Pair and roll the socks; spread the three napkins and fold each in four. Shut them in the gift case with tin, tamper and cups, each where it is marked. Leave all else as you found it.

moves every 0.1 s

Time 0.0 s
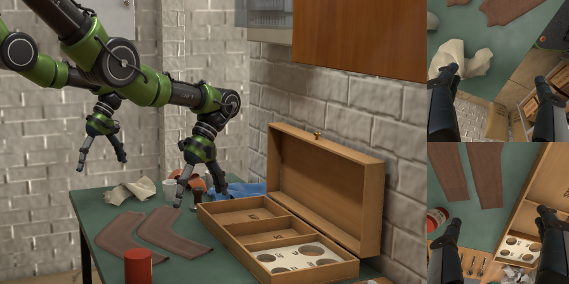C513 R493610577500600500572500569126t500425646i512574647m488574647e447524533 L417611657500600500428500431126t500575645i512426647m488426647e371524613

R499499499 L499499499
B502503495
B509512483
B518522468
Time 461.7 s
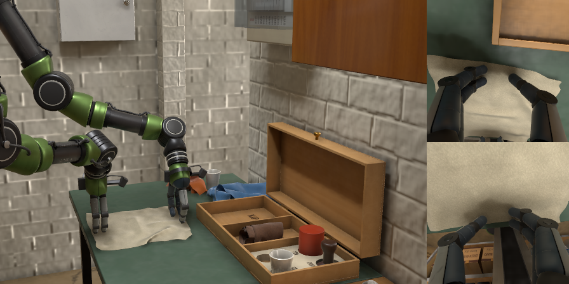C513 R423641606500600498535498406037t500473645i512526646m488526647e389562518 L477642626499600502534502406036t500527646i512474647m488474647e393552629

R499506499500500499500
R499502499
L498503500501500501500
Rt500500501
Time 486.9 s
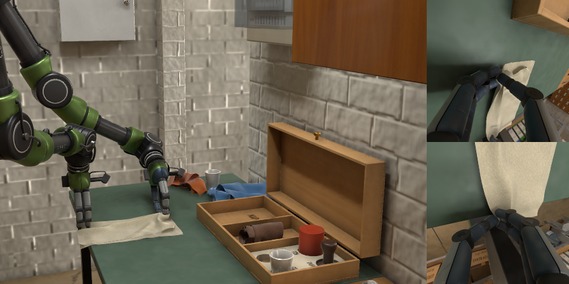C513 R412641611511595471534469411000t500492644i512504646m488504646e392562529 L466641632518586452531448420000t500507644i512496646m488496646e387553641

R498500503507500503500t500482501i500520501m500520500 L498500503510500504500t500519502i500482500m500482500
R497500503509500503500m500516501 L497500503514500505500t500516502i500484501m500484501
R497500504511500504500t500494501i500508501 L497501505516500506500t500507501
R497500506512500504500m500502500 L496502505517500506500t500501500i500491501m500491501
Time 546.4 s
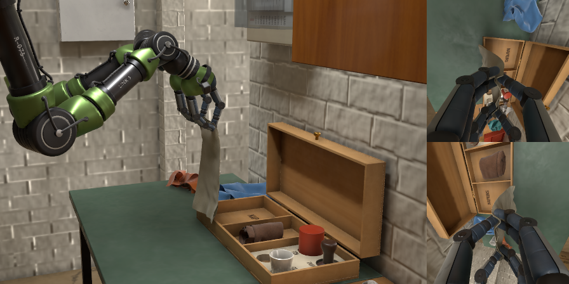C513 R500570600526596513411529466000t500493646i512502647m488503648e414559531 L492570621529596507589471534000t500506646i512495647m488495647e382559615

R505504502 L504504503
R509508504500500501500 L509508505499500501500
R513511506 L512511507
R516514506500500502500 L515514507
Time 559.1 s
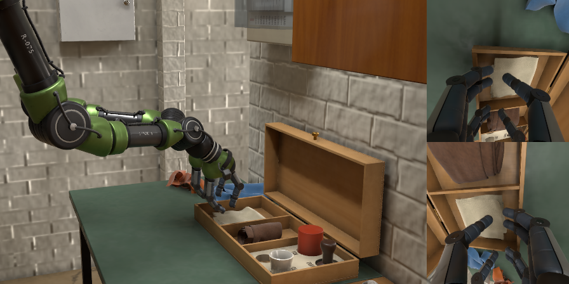C513 R510624604518598511409521465016t500483645i512516647m488516646e420556535 L501625627521598504592479534016t500517645i512484647m488484647e388557617

R497472499 L496472499501500497500
R496473499500500498500 L497472499
R497476500500500498500 L497476499
R498481500 L499481499500500499500
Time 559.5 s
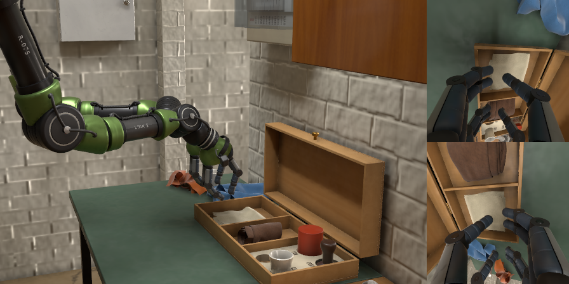C513 R509616604521597512409524465016t500483645i512516647m488516646e418558533 L500616627523597505591477534016t500517645i512484647m488484647e385558617

R499488499 L499488500
L499494500
hold
hold
R497498496501502499500t500496500i500504500m500504500 L497498501500497498500t500504500i500497500m500497500
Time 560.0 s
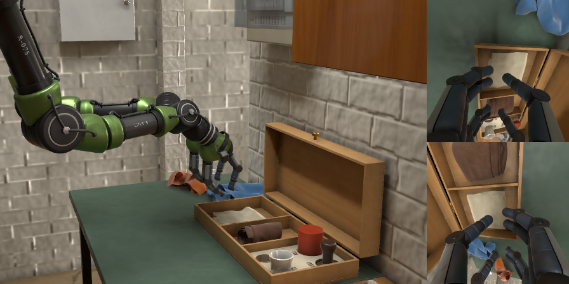C513 R509614604521597511409524465016t500483645i512516647m488516646e417558533 L500614627523597505591476534016t500517645i512484647m488484647e384558617

R495496493502505498500t500491500i500509500m500509500 L494496503500495497500t500506500i500494500m500494500
R492493488503509497500 L491494506500491495500
R490490485504512497500 L488491509499488494500
R487489479505516497500 L485489512498484492500
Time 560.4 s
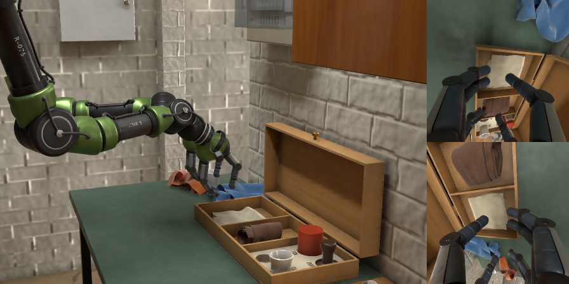C513 R507612600525596512407527474033t500474645i512524647m488524646e414559530 L498612629527596507586472542026t500522645i512479647m488479647e381559617

R486487476506519496500 L482488514497481491500t500501500
R485487474507521495500 L481487516497480491500
R485487475508522495500 L481487516497479490500
R485487476509522496500 L482488516496479490500
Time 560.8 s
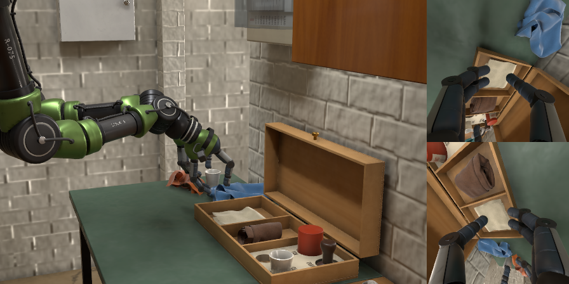C513 R503608592532594513406533498034t500474645i512525647m488525646e406561524 L492608634535593510571466561028t500523645i512478647m488478647e373561617

R486487476510521496500 L483489515495479490500
R487488478510521496500 L483490514495479491500
R487489479511521496500 L484491514494479491500
R487490481511520497500 L484492513494479491500
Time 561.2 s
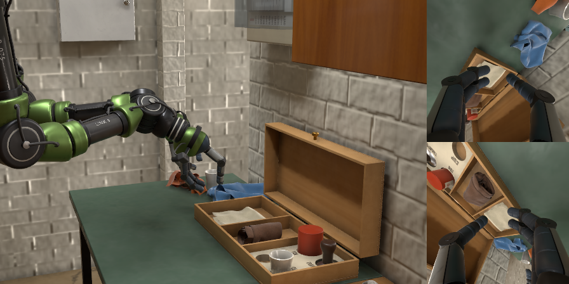C513 R498604585540590516410535526034t500474645i512525647m488525646e400562518 L487605639543589514550464579028t500523645i512478647m488478647e368562617

R487490482512520497500 L485493513494479491500
R488491484512520497500 L485495512493480492500
R488493486512520497500 L487496512492480492500
R489493488513520498500 L488498511492480492500
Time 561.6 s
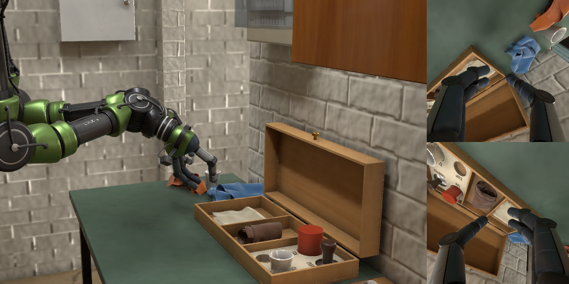C513 R495601579547586518420533551034t500474645i512525647m488525646e396562514 L482603644548586517526467591028t500523645i512478647m488478647e364562617

R489494490513519498500 L488499511492480492500
R490495491514519498500 L488500510492480492500
R491495492515518498500 L489500509492480492500
R491495492515518498500 L489500508492481493500
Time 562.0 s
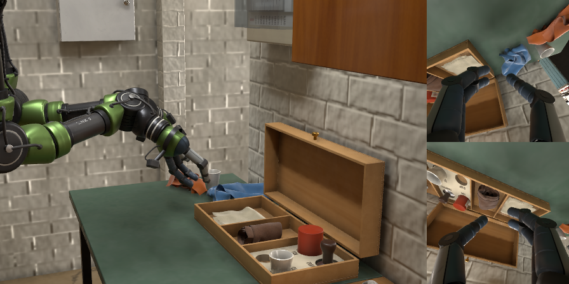C513 R492599576554582521435524572034t500474645i512525647m488525646e394562511 L479603648552583521501475597028t500523645i512478647m488478647e363562617

R492495492516517499500 L490500508492481493500
R492496492516517499500 L490500508492482493500
R492495493517516499500 L490500508491482493500
R492496493517516499500 L490500508491482492500
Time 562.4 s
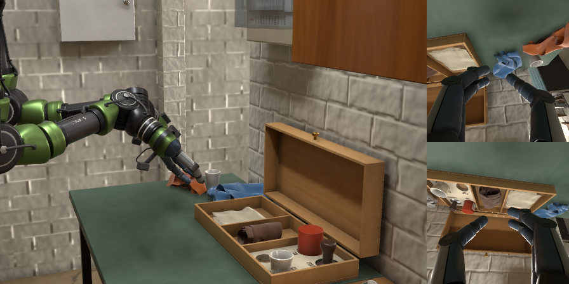C513 R489597574560576525451510587034t500474645i512525647m488525646e392562509 L476603650554581524478486597028t500523645i512478647m488478647e363562617

R493496493518516499500 L491501508492482492500
R493496494518515500500 L491501507492482492500
R493496494518515500500 L491501507492482493500
R493497494519514501500 L492501507491482493500
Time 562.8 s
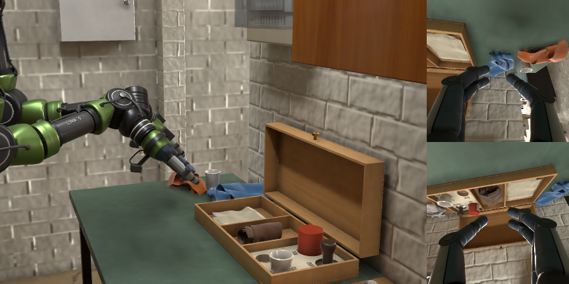C513 R487596572565570529468491594034t500474645i512525647m488525646e390562506 L473603653556578528457498590028t500523645i512478647m488478647e363562617

R494497494519514502500 L492501507491482492500
R494497495519513502500 L492501506491481492500
R494497495519513502500 L492501506491481492500
R493497495520513503500 L493501507491481492500
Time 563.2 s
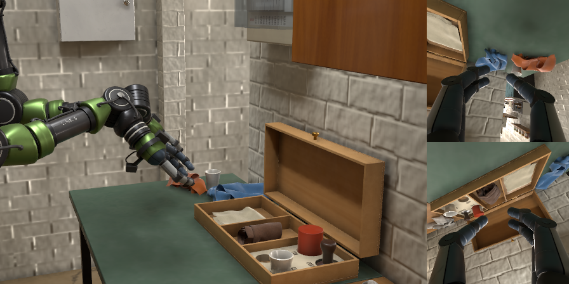C513 R485595570569564533483469594034t500474645i512525647m488525646e387561504 L470604656557576532439512578028t500523645i512478647m488478647e363562617

R493497495520512504500 L493501507491481492500
R493498495520512505500 L493501507491481492500
R494498496519511505500 L494501506491482492500
R495498498513508504500 L495501504493487494500
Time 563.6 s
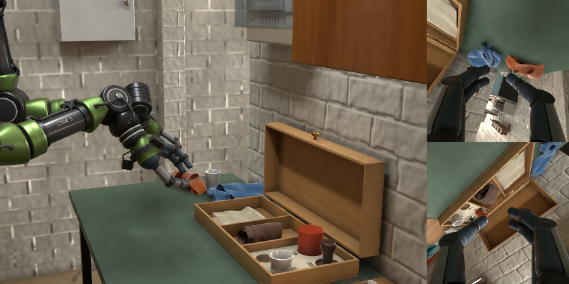C513 R484594569571559538498448585034t500474645i512525647m488525646e384561501 L468604658556574537426526561028t500523645i512478647m488478647e364562617

R497499498507504502500 L497500502
hold
hold
R499499500
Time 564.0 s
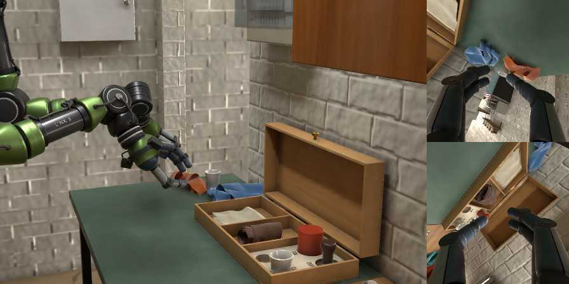C513 R483594568571558539502442582034t500474645i512525647m488525646e383561500 L468604659556574538423530556028t500523645i512478647m488478647e365562618

hold
R498499500503501501500 L498500501499497498500
R496499498509505503500 L497501503496491495500
R494499497515508506500 L496501506492485493500
R493499496517509508500 L496501507490482492500
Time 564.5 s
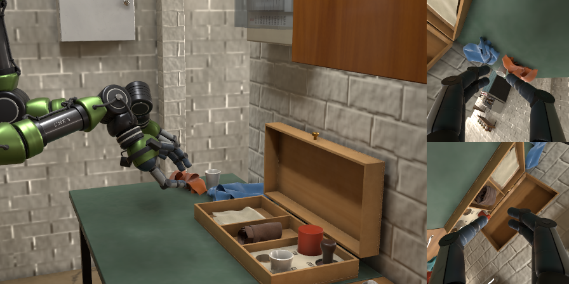C513 R482594568571557541508436576034t500474645i512525647m488525646e382560500 L467605660556573539420536548028t500523645i512478647m488478647e365562618

R493499497518509509500 L496501507490481491500
R493499497517509509500 L496502507490481491500
R493500498517509510500 L497503508490480491500
R492499499518509510500 L498503508490480491500
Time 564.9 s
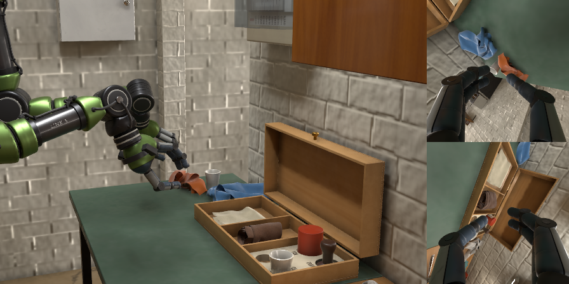C513 R480594567570556545523424560034t500474645i512525647m488525646e378560499 L466606662554572543416549524028t500523645i512478647m488478647e366562618

R492499500518508510500 L499504507491480491500
R491500501518508510500 L499504507491480490500
R491500501518507511500 L499505508491481490500
R491499502518507511500 L500505508491481490500
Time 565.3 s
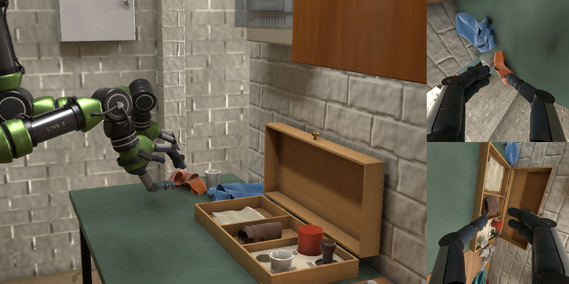C513 R477594568568554550538417540034t500474645i512525647m488525646e375559499 L466607665552571548420559499028t500523645i512478647m488478647e368562619

R491499503518506511500 L501506508492480490500
R491499503518506511500 L502506508492480490500
R491500504518505512500 L502507508492480490500
R491500504518505512500 L502507508492481490500
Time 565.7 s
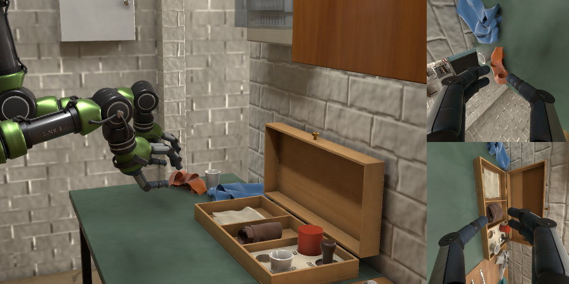C513 R475594569564552556551416519034t500474645i512525647m488525646e372558500 L467609668548570553430567475028t500523645i512478647m488478647e369561620

R491500505518505512500 L503508508493481489500
R491499506518505512500 L504508508493480489500
R491500506517504512500 L504508508493480489500
R491500506517504513500 L505508508494480489500
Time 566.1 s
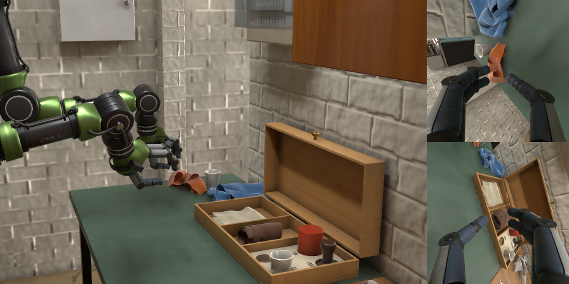C513 R472594571561549563563422499034t500474645i512525647m488525646e370558502 L468612671544569558447572455028t500523645i512478647m488478647e371561621

R490500507518503513500 L505509508494480488500
R490500508518503513500 L505509508494480488500
R490500508518502513500 L505510508495481488500
R490500508517502513500 L505510508495481488500
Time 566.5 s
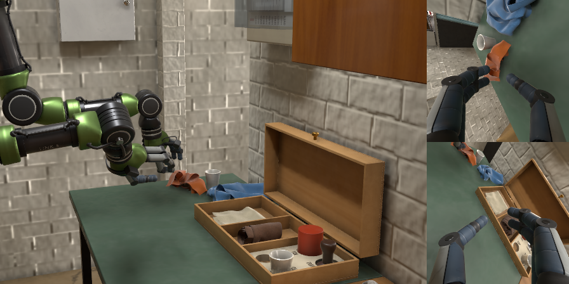C513 R469594574556544570574435482034t500474645i512525647m488525646e368558504 L470616674539567563470574440028t500523645i512478647m488478647e372561622

R490500508517502514500 L506510508496481487500
R490500508517502514500 L507509508496480487500
R490500509517501514500 L507510508496481487500
R490500509517501514500 L508510508497481487500
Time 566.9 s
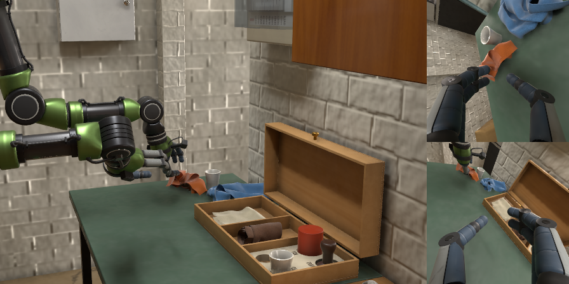C513 R465594577551538577583453469034t500474645i512525647m488525646e368558506 L473619677533565568496573432028t500523645i512478647m488478647e374561623

R490500510517501514500 L507511508497481487500
R490500510516500514500 L508511507498481486500
R490500510516500514500 L508511507498481486500
R490500510516499514500 L509510507498481486500
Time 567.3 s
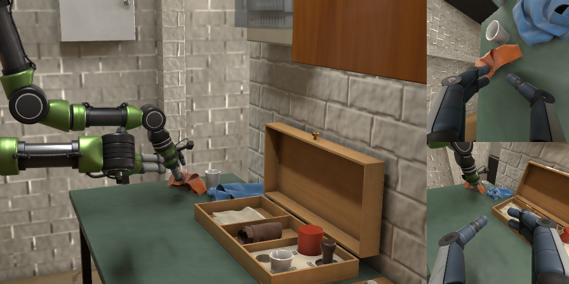C513 R462594581546531583588474461034t500474645i512525647m488525646e369558507 L476623680527563573523570432028t500523645i512478647m488478647e376560623

R490500510515499513500 L508510507499483486500
R491500509513499512500 L507509507499485488500
R492500507511499510500 L506507505500488490500
R494500505508499508500 L505505504500491492500
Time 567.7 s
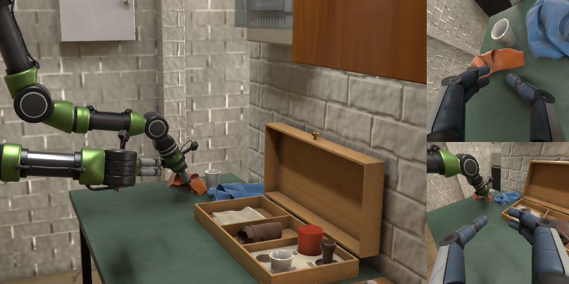C513 R459594584541524588591494459034t500474645i512525647m488525646e371559507 L478626683521560577545564438028t500523645i512478647m488478647e379559624

R496500504506500505500 L502503502500494494500
hold
L500500500
hold
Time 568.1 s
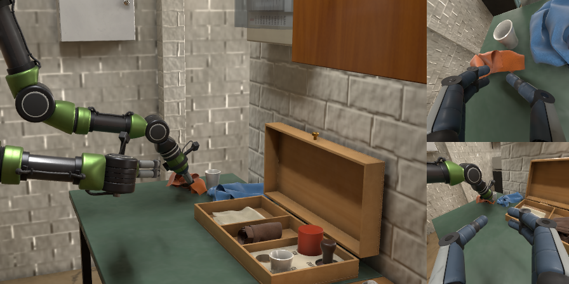C513 R458594586540521589591500459034t500474645i512525647m488525646e372559507 L479627683520559578551562440028t500523645i512478647m488478647e380559624

hold
L499499500
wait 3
L498499500500499500500
hold
hold
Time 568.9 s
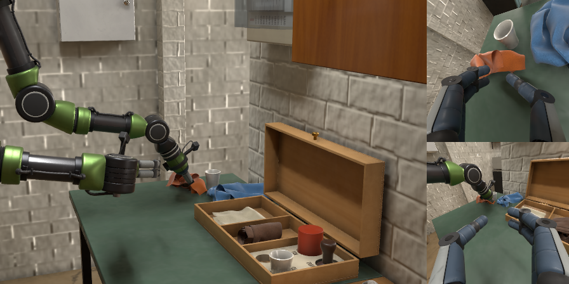C513 R458594586540521589591500459034t500474645i512525647m488525646e372559507 L479627683520559578551562440028t500523645i512478647m488478647e380559624

L499499500
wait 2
L500500502
L500501504
L500503507
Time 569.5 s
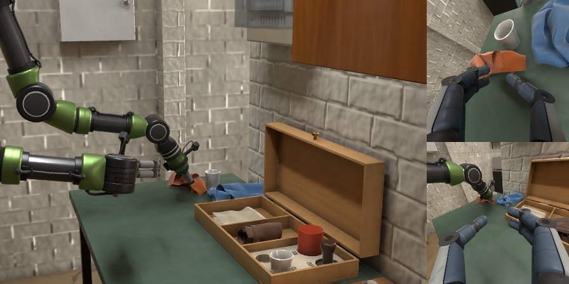C513 R458594586540521589591500459034t500474645i512525647m488525646e372559507 L479628684519559578552562441028t500523645i512478647m488478647e381559625

L500504509
L500505510
L501505510
L500504509
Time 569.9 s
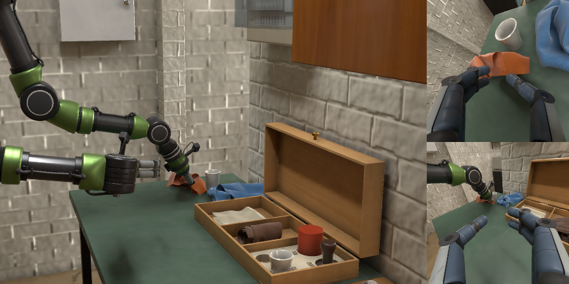C513 R458594586540521589591500459034t500474645i512525647m488525646e372559507 L480630688519559578552562441028t500523645i512478647m488478647e382558626

L500504508
L501506509
L503508511
L504508510
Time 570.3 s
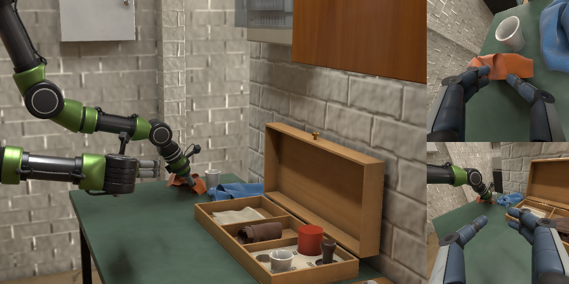C513 R458594586540521589591500459034t500474645i512525647m488525646e372559507 L480632691519559578552562441028t500523645i512478647m488478647e385557628

L503508508
L503507505
L502506504
L501504504
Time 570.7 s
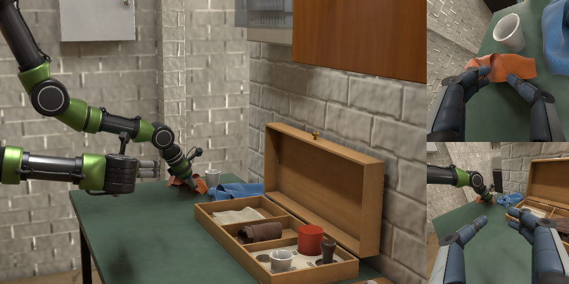C513 R458594586540521589591500459034t500474645i512525647m488525646e372559507 L481635693519559578551562441028t500523645i512478647m488478647e388556630

L500502504
L499501504
L499500504
hold
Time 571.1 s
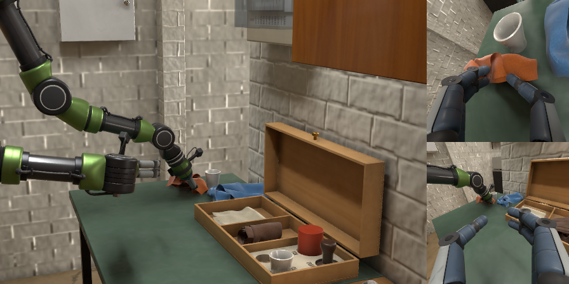C513 R458594586540521589591500459034t500474645i512525647m488525646e372559507 L482635695519559578552562441028t500523645i512478647m488478647e389556630

hold
hold
L498496498
L496493497
L496490497
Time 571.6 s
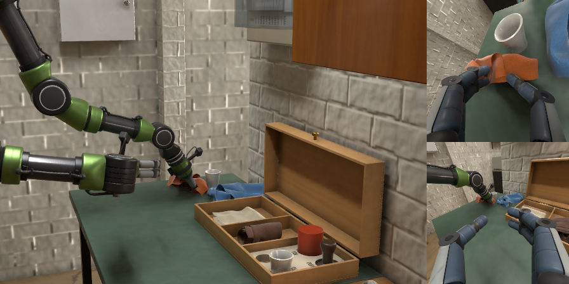C513 R458594586540521589591500459034t500474645i512525647m488525646e372559507 L481634695519559578552562441028t500523645i512478647m488478647e388556630

L496488498
L498488501
L499489504
L501490507
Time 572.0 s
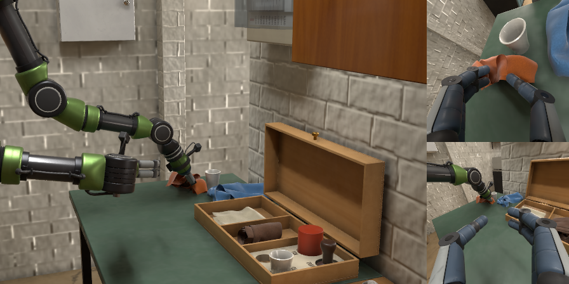C513 R458594586540521589591500459034t500474645i512525647m488525646e372559507 L480631695520559578551562440028t500523645i512478647m488478647e386557629

L502492508
hold
L500497503
hold
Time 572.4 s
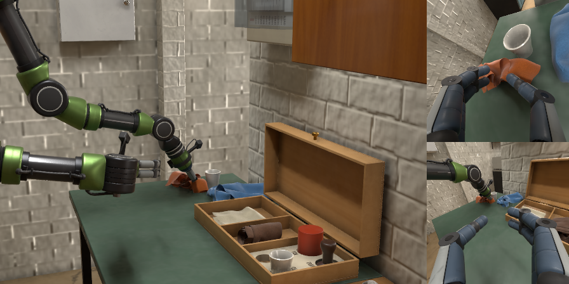C513 R458594586540521589591500459034t500474645i512525647m488525646e372559507 L481629697519559578551562441028t500523645i512478647m488478647e387556630

hold
L499499499
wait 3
L500500499
hold
L500499499
hold
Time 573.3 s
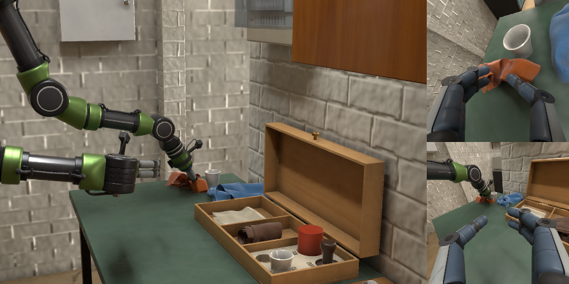C513 R458594586540521589591500459034t500474645i512525647m488525646e372559507 L481629697519559578551562441028t500523645i512478647m488478647e387556630

hold
L499497498
L499495497
L499493495500500499500
L498491494499500497500
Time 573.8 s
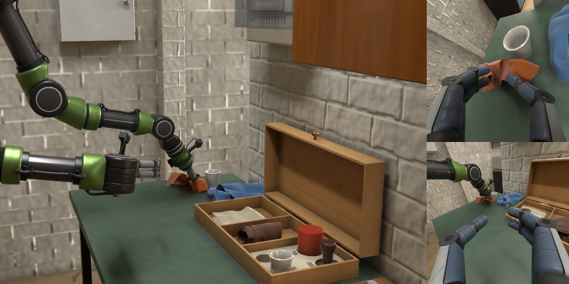C513 R458594586540521589591500459034t500474645i512525647m488525646e372559507 L481628696520559578552562441028t500523645i512478647m488478647e386557630

L497489491497500494500
L496489489495500491500
L495492489494499488500
L495495490493499486500
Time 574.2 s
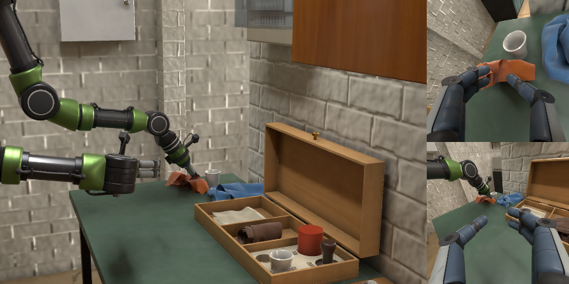C513 R458594586540521589591500459034t500474645i512525647m488525646e372559507 L481625693525561575557554438028t500523645i512478647m488478647e381559627

L495499492492498486500
L495500493492498486500
L496500494492498486500
L495500494492498486500
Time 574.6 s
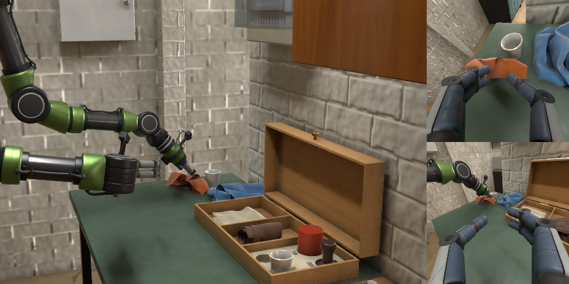C513 R458594586540521589591500459034t500474645i512525647m488525646e372559507 L479625690533563570566538435028t500523645i512478647m488478647e374560625

L495500495491498486500
L495501495491498486500
L495501496491498486500
L495502496491498486500
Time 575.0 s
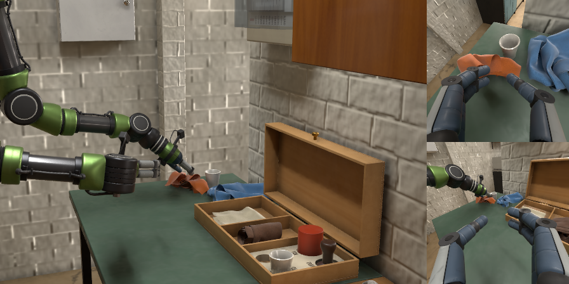C513 R458594586540521589591500459034t500474645i512525647m488525646e372559507 L478625688542564564572519434028t500523645i512478647m488478647e370561624

L495502497491498486500
L496502497491498487500
L495502496491498487500
L495503496490498487500
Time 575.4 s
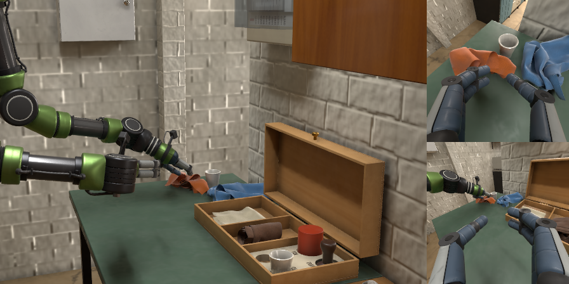C513 R458594586540521589591500459034t500474645i512525647m488525646e372559507 L477626687550564558575501434028t500523645i512478647m488478647e367562623

L495503496490498487500
L495503497490498487500
L495503497490498487500
L495503497490498487500
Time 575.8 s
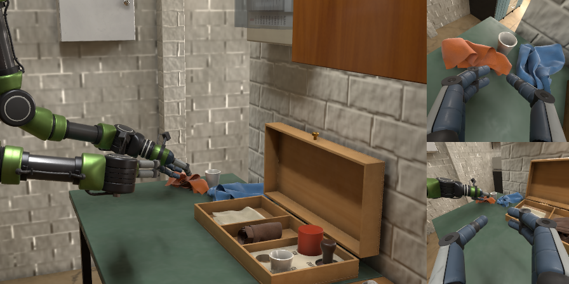C513 R458594586540521589591500459034t500474645i512525647m488525646e372559507 L476628686559562552575481437028t500523645i512478647m488478647e365562622

L495504497489499487500
L496504497489499488500
L496503498490499489500
L497503498492498491500
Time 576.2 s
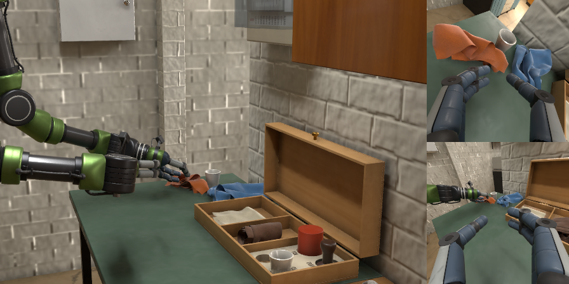C513 R458594586540521589591500459034t500474645i512525647m488525646e372559507 L475629685566560545572463442028t500523645i512478647m488478647e365562623

L497502498494498493500
L497501499495499494500
hold
hold
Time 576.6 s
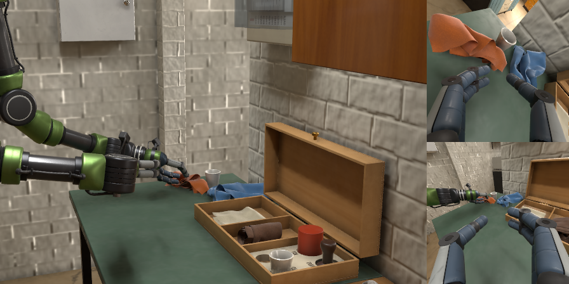C513 R458594586540521589591500459034t500474645i512525647m488525646e372559507 L474630685570558542570454445028t500523645i512478647m488478647e365562623

hold
hold
L499500500498498499500
L499500500496496499500
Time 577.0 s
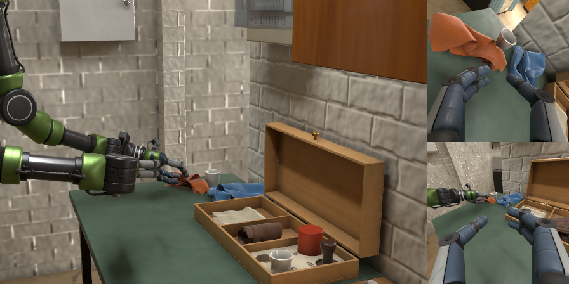C513 R458594586540521589591500459034t500474645i512525647m488525646e372559507 L474630685570557542570453447028t500523645i512478647m488478647e365562624

L499500502493493498500
L500500503491491497500
L500500505490490496500
L501501505489490495500
